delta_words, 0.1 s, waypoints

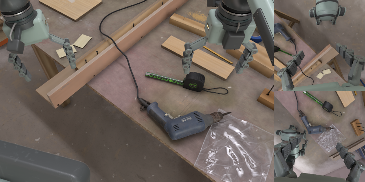R 186 445 383, 0 100 0, 100 0 0, 116. L -229 482 413, 13 99 -10, -95 10 -29, 108. Camera 715, 0 81 59, 100 0 0

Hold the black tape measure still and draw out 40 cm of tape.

R right 4 down 29 away 28 tipaway 0 close 7 L right 32 down 15 away 15 tipnear 5 ccw 9 tipright 5 close 21
